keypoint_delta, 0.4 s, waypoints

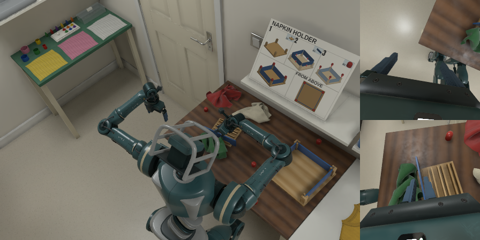R -1 1508 1097, -50 79 36, 59 0 81, 20. L -328 1411 1159, -1 100 0, 81 1 -59, 110. Base. Camera 2369, -11 78 61, 99 14 0

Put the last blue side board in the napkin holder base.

R488534509500500500498500501 L500500500
